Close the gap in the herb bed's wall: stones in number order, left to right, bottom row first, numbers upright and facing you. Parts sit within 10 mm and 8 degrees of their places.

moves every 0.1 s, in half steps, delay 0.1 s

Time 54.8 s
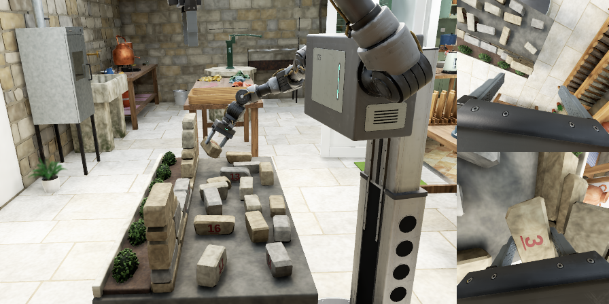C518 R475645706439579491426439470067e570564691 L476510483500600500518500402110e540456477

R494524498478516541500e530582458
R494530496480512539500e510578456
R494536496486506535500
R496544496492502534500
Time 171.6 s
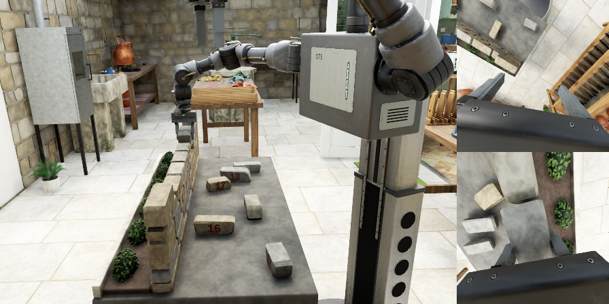C518 R447623671500600497400500500056e504530669 L488510462500600500535500406110e552455466

hold
R504502496
R504516494502502500500
R504524496
R504522498
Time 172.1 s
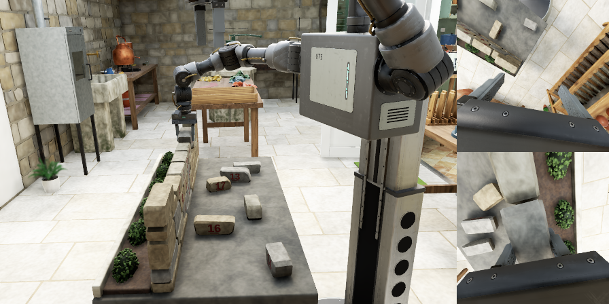C518 R447625671500600497400500500056e503531669 L488510462500600500535500406110e552455466

R504516498
R502510496
R502504496
R504508498500500500520
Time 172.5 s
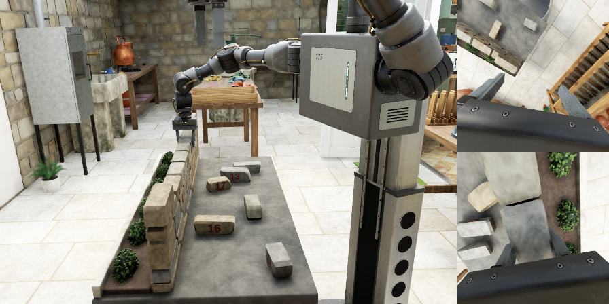C518 R447632671500600497400500501056e502534668 L488510462500600500535500406110e552455466

R504506498
hold
R502506500
hold
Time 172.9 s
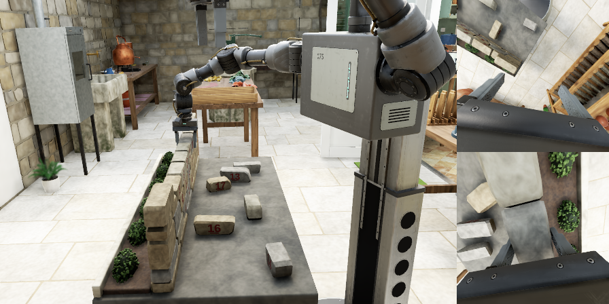C518 R447633671500600497400500501074e501534667 L489510461500600500535500406110e552455465

hold
hold
hold
hold
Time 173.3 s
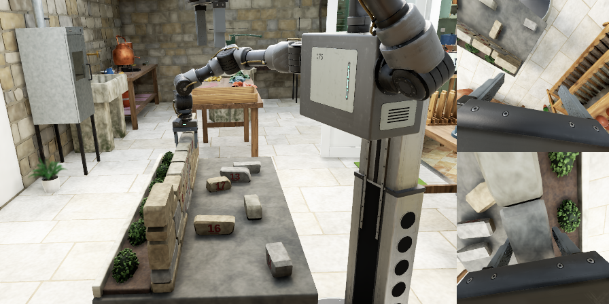C518 R447634671500600497400500501076e502535667 L488510462500600500535500406110e552455465

hold
hold
hold
hold
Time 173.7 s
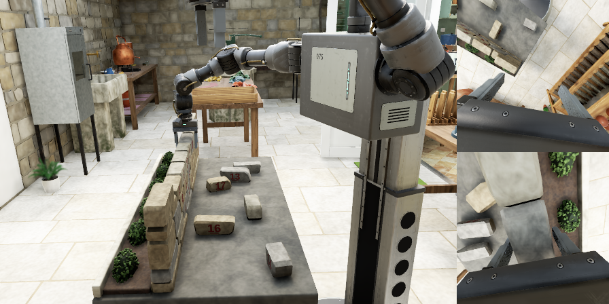C518 R447634671500600497400500501076e502535667 L488510462500600500535500406110e552455465

R500500500
hold
R500502502
hold
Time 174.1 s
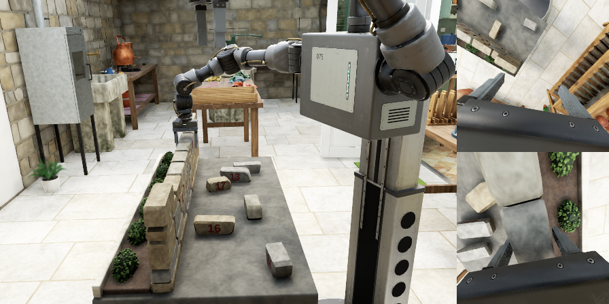C518 R447634671500600497400500501076e501535667 L488510462500600500535500406110e552455466

R500500500
hold
R500486498
R500462500
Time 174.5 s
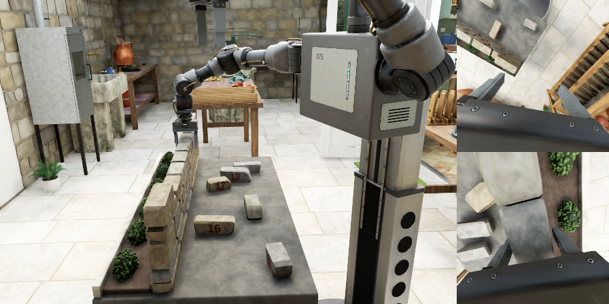C518 R447634671500600497400500501076e501535667 L488510462500600500535500406110e552455466

R502430502500504500500
R506398502500510500500
R520396503502522498503
R544420502502536498500
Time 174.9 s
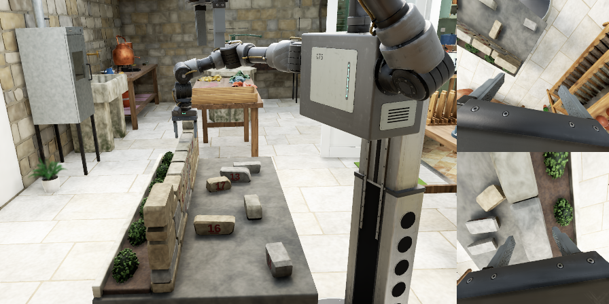C518 R448618671499600497400499506076e505530670 L488510462500600500535500406110e552455466

R574464502500552498500
R600510501500570498500
R614548498500588498500
R616572494502598498500e594530541
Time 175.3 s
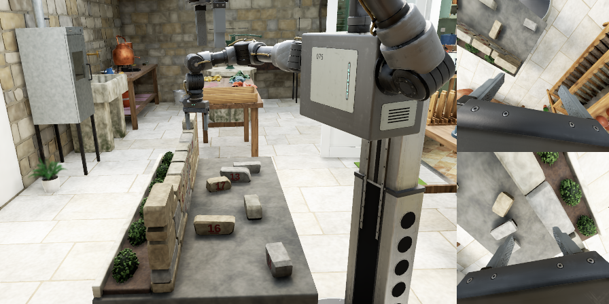C518 R464613672500600498411500545079e519529680 L488510462500600500535500406110e552455466

R611584488502602498500e581528530
R607594483500604498500e569528522
R601598483500602500500e551514517
R597600485500592500500e530498510
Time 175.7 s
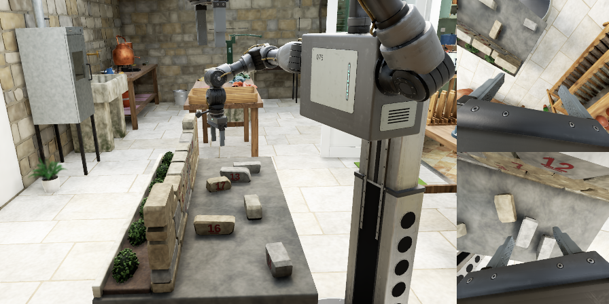C518 R486631669500600500463500593079e536535687 L488510462500600500535500406110e552455466

R589598489500574500500e502488502
R565588491500550500500e474490495
R538570494500526500500e464498490
R514546497500510500500e470504490
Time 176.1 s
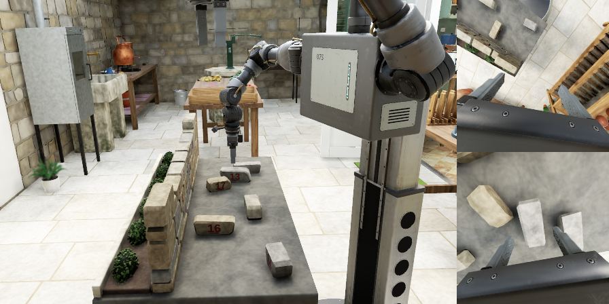C518 R502651667501600501508499600079e537533687 L489510462500600500535500406110e552455466

R504524498
hold
hold
hold
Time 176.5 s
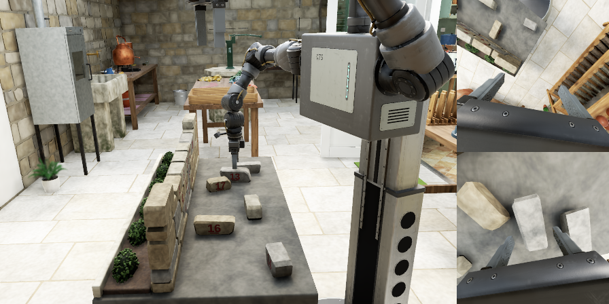C518 R503655667501600501511499599079e533534686 L488510462500600500535500406110e552455466

R498500500
R498504500
R498520500500502502500
R496538502
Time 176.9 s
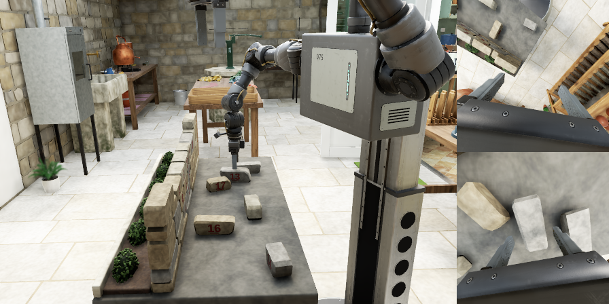C518 R503656667500600500511500599079e532534686 L488510462500600500535500406110e552455466

R498550502
R498552500e463526480
R500552498e469534480
R500548498498500500465e479534485
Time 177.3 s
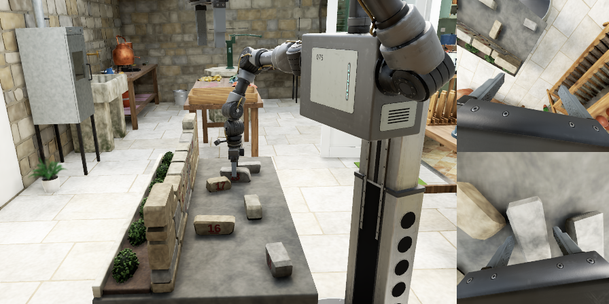C518 R502666667500600500511500599079e525538682 L488510462500600500535500406110e552455466

R502534500e487526489
R500516500e490512493
hold
hold
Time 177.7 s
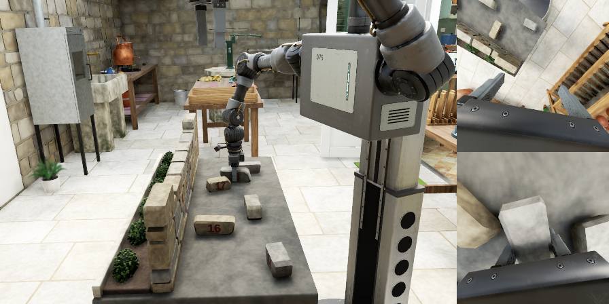C518 R502672667500600500511500599056e521544680 L488510462500600500535500406110e552455466

hold
hold
hold
hold
R500476498
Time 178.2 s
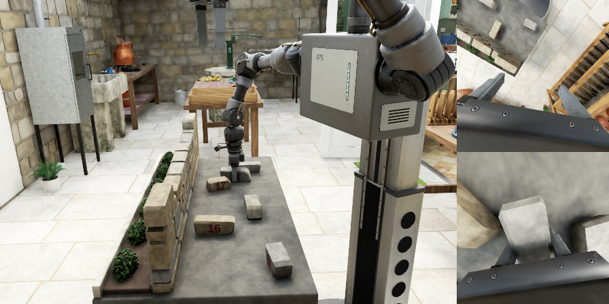C518 R502672667500600500511500599056e521544680 L488510462500600500535500406110e552455466

R500446496
R497410486502498500500
R496384468500494500500
R491382445500486502500
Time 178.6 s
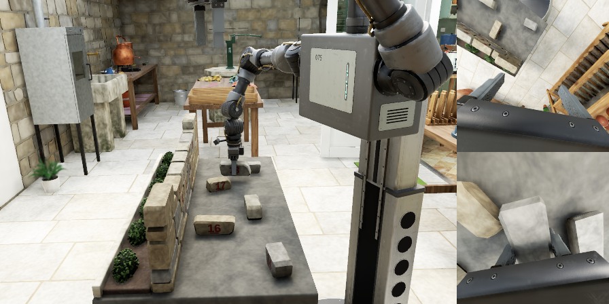C518 R502661666500600500510500599056e526538683 L488510463500600500535500406110e552455466

R486394425500476502500
R479414401500468500500
R474426383500462498500
R471440368500456500500
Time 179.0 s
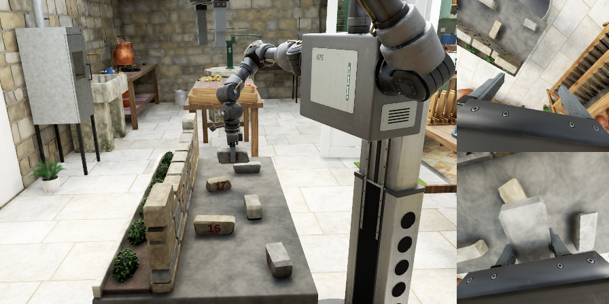C518 R499641649500600500493500600056e532532686 L489510462500600500535500406110e552455466

R471450362500454500500
R473456360502452500500e385526434
R473456358502450500500e374520413
R473456360500448500500e375502397
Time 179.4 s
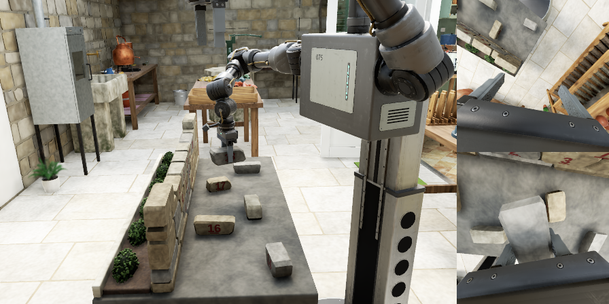C518 R493632622500600501461499592056e514538676 L488510462500600500535500406110e552455466

R473456360500446500500e374476379
R471456362500446500500e379444362
R471456366500448500500e397436353
R467454368502448498500e419446360
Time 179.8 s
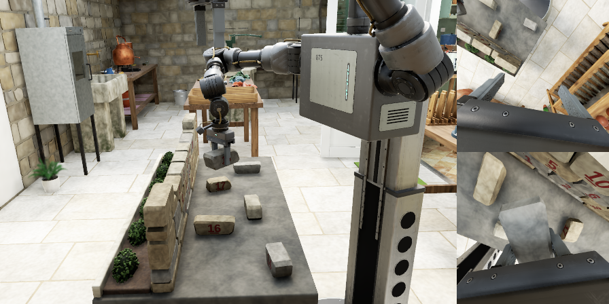C518 R487625594499600501429499571056e488534652 L488510462500600500535500406110e552455467

R463456366500448498500e437444361
R451458371500450500500e455442365
R438458377500452500500e468454378
R426460384500454500500e479470393
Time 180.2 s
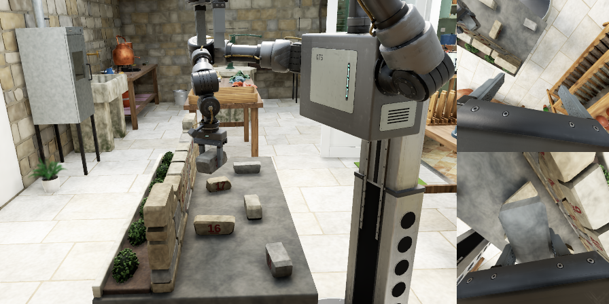C518 R480618571500600502410499544056e474523623 L488510462500600500535500406110e552455466

R413462391498458500500e489470397
R401468403500462500500e495474402
R394472412500466500500e499484402 Le500498498
R406486429500474502500e501500410
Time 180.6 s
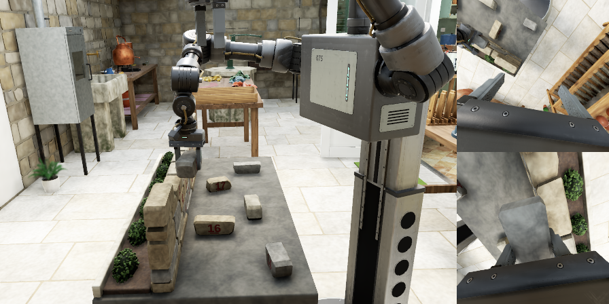C518 R460612546501600503401500511056e471517600 L488510462500600500535500406110e552456467

R423502444498482502500e504506422
R454512468e502514452
R479512489e501512476
R498506502e500504492
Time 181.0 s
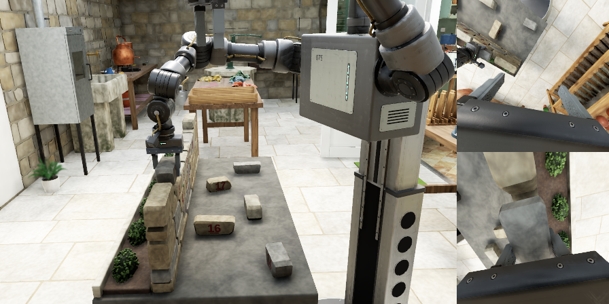C518 R446613535500600502400500500056e471519584 L488510461500600500535500406110e552455466

hold
hold
hold
hold
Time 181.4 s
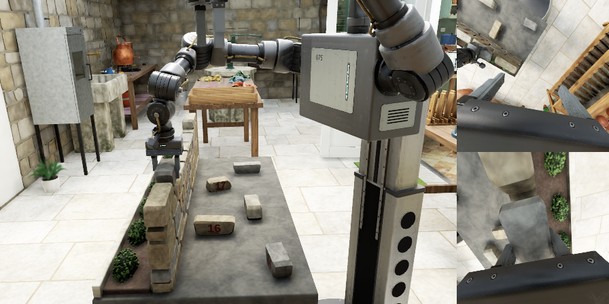C518 R446615536500600502400500501056e471519584 L488510462500600500535500406110e552455466

hold
R502492502
hold
R504492502
